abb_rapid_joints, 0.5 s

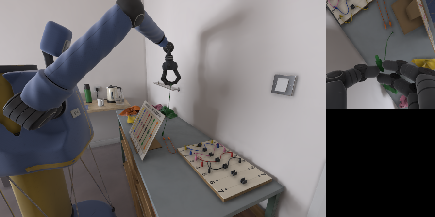R joints 134 -4 -110 80 -69 42 16, 736 257 399, 9 7 -99, -94 33 -7, 0, tips 0 -14 158, 15 12 160, -15 3 159. Torso joints 562. Base. Camera 519 -889 566, 13 95 -29, 99 -14 -1
MoveAbsJ [134.4,-4.2,-109.8,79.7,-69.5,42.3,15.6], vmax, fine, tool0;
g_MoveTo 0.0;
Set_thumb [0.0,-13.9,158.5];
Set_index [15.2,12.3,160.3];
Set_middle [-15.2,3.2,159.3];
Set_torso [562.0];
Set_base [0.0,0.0,0.0];

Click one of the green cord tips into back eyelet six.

MoveAbsJ [143.3,-0.7,-114.2,80.4,-67.3,49.7,-9.2], vmax, fine, tool0;
g_MoveTo 0.1;
Set_thumb [0.0,-12.5,157.8];
Set_index [15.2,9.3,159.3];
Set_middle [-15.2,3.0,159.4];
